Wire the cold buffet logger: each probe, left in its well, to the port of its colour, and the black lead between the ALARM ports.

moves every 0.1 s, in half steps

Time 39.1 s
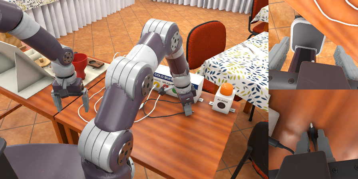C536 R555667434526597503513500401020e514561391 L437641410499600499600501496094e409534371

hold
R498496498500500500480
hold
hold
hold
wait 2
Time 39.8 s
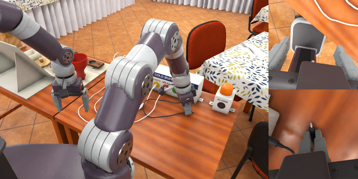C536 R555667434526597503513500401011e514561391 L437641410499600499600501496094e409534371

R507470493500492500500
R516444487500484500500
R533440475500470500500
R545454463500456502500
R556474453500448502500
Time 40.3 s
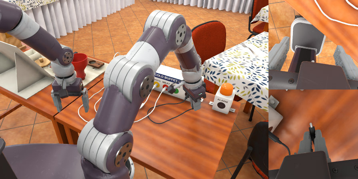C536 R563656428524597510538500407011e516554384 L437641410499600499600501496094e409534371

R561490450500446500500
R563496450500446500500
R561498450500446500500
R562500452500446500500
R563504460500448500500
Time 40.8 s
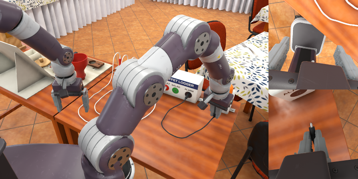C536 R580656415516597520577501436011e528554374 L437641410499600499600501496094e409534371

R556512482500462500500
R543516502502480498500
R524512509502492498500
R505502503500496498500
hold
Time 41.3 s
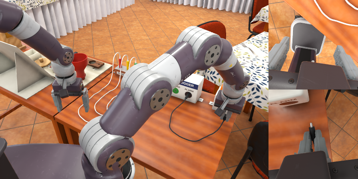C536 R588659415513597522585500448011e535560372 L437641410499600499600501496094e409534371

hold
hold
hold
R491496524
R483492547500502500500
R486494555
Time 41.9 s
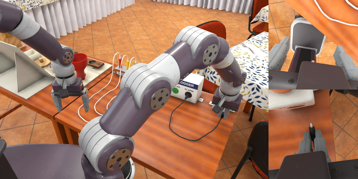C536 R586658420513597521585500447011e534561375 L437641410499600500600501496094e409534371

R495494549
R503496536502500498500
R507496521
R508498513502500500500
R508496511
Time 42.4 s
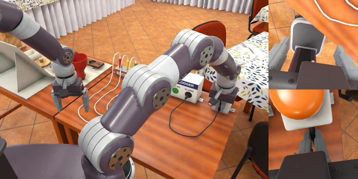C536 R587658429514597522585500447011e534565380 L437641410499600500600501496094e409534371

R505496509
hold
hold
R506496511
R510496515
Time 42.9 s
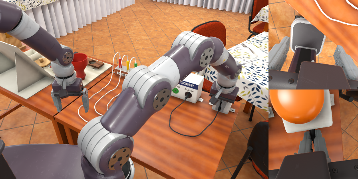C536 R587658430513597521585500447011e534566380 L437641409499600500600501496094e409534371

R511496519
R511496519
R511496517
hold
hold
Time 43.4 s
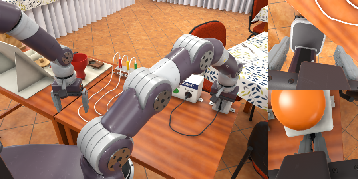C536 R588658431512597520585501447011e535569381 L437641409499600500600500496094e409534371

R505494505
R500494498
R497494496
hold
hold
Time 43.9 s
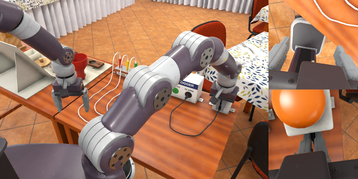C536 R588658431514597522585500447011e534566380 L437641410499600499600501496094e409534371

hold
R500494500
R500494502500500500516
R503494504
hold
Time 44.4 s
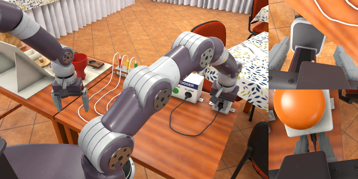C536 R588658431514597522585500447027e534567381 L437641410499600500600501496094e409534371

R498500498
R493494497
R479470493
R458450492
R423456501
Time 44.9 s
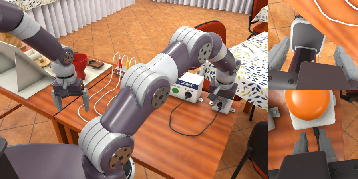C536 R584653430514597522585500447027e531561379 L437641410499600499600501496094e409534371

R393476512
R377492518
R375498519
R377498518
R377498518
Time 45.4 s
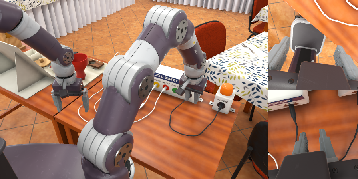C536 R554650435514596522585500447027e514549381 L437641410499600499600501496094e409534371

R375498519
R373498519500498500500e438476515 Le500502500
R375498519
R375500519
R375506519
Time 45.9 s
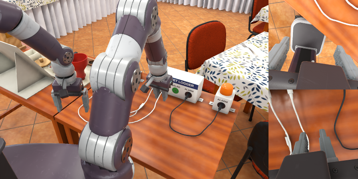C536 R522651440514596522585499447027e497543384 L437641410499600499600501496094e409534371

R384512519
R411526515
R443534513
R471526506
hold
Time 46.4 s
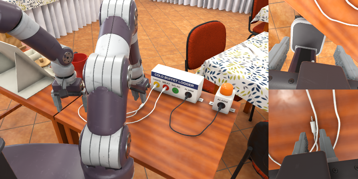C536 R502657444514597522585500447027e487547389 L437641410499600499600501496094e409534371

hold
hold
R522500509500500500473
R548504521
R563514529
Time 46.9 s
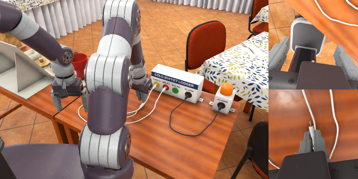C536 R507657446514597522585500447000e490548390 L437641410499600500600500496094e409534371

R563524529
R544534522
R520538513
R494526513
R476512514
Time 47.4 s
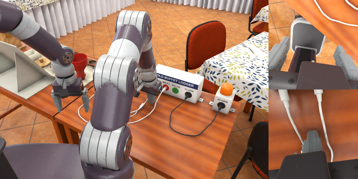C536 R516666452513597522585500447000e496557397 L437641410499600500600501496094e409534371

R466502517
R468502517500500500524
R479500511
hold
hold
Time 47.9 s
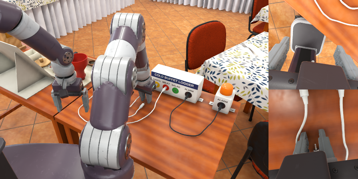C536 R510667456514597522585500447024e493558399 L437641410499600499600501496094e409534371

hold
hold
R492500485
R483500470
R476500463
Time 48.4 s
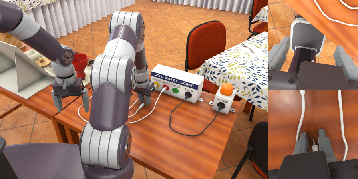C536 R508667452513597522585500447024e492557398 L437641410499600499600501496094e409534371

R474498463
R479500465
R484500472
R489498481
R492498489
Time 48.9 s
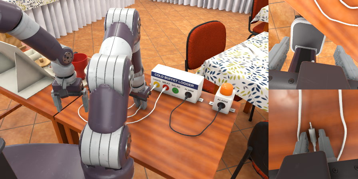C536 R504667445513597522585500447024e489554394 L437641410499600499600501496094e409534371

hold
hold
hold
R500498498500500500476
hold
hold
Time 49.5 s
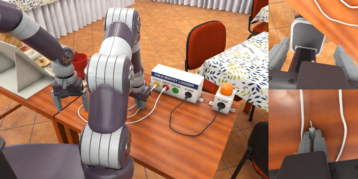C536 R503667445513597522585500447010e489554394 L437641410499600499600501496094e409534371

R498498498
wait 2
R510466499
R528436500
R563436503
R598456504500502498500
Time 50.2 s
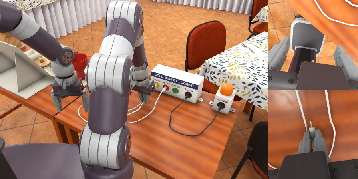C536 R510658445513597522585500447010e492548390 L437641410499600499600500496094e409534371

R616480507
R617498511
R594512520
R563516527
R529510520502500498500
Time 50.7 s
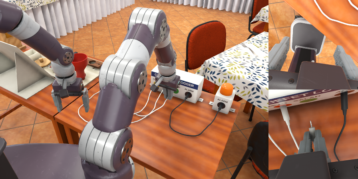C536 R536658450514597521585500447010e506554392 L437641410499600500600501496094e409534371

hold
hold
R498498498
R500500500
R506500513
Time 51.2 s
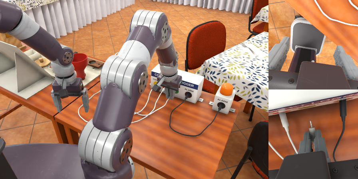C536 R537658451514596522585500447010e507555392 L437641410499600500600501496094e409534371

R514500526
R514498526
R511498519
R508496515
R506496513
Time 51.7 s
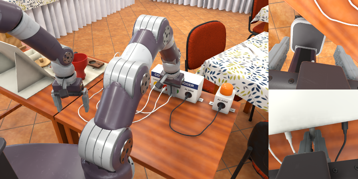C536 R541659457514597522585500447010e509560395 L437641410499600500600501496094e409534371

R505498507
hold
R500498502502500500500
hold
hold
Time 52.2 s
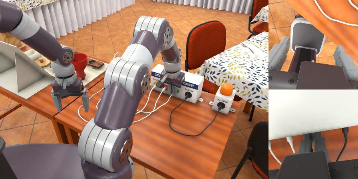C536 R541659458514597522585500447010e509561396 L437641410499600499600501496094e409534371

R503498508
R508498513
R511498519
R513496522
hold
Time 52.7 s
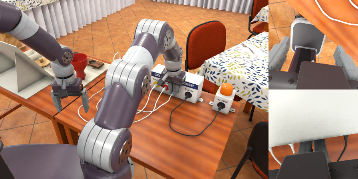C536 R542659459513597520585500447010e510563397 L437641409500600500600500496094e409534371

R510498515
hold
hold
R503498506
R497498496
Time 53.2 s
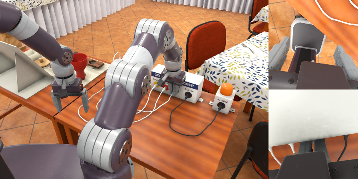C536 R542659459513597521585500447010e510563397 L437641409499600500600501496094e409534371

R497498494
hold
hold
hold
R498496498
R500496500500500500517
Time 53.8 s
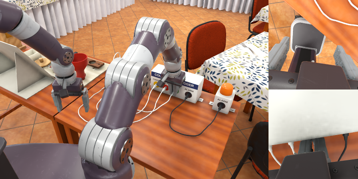C536 R542659459514596522585500447010e509561396 L437641410499600499600501496094e409534371

hold
R500498500500500500500
R498498500
R498492498
R492466487
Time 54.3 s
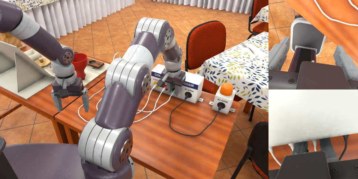C536 R542658460514597522585500447027e509562396 L437641410499600499600501496094e409534371

R484436474500500500540
R471420456500500500540 L497498496
R461416439500500500540
R453422426498500500534
R450432423
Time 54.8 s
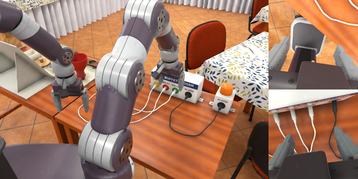C536 R535640447514596523585500447094e502544383 L437641410499600499600501496094e409534371

R455446432
R466460446
R481476470
R492490487
hold
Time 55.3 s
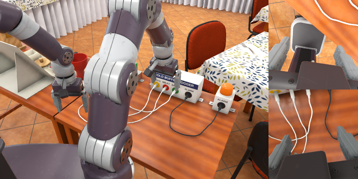C536 R528631436514597522585500447094e496535373 L437641410499600499600501496094e409534371

hold
hold
hold
hold
hold
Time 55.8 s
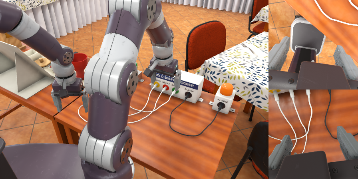C536 R528631436514597522585500447094e496535373 L437641410499600500600501496094e409534371

hold
hold
hold
hold
hold
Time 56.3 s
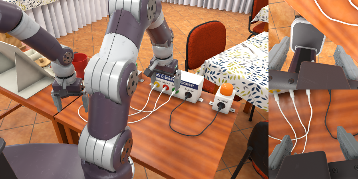C536 R528631436514597522585500447094e496535373 L437641410499600499600501496094e409534371

done
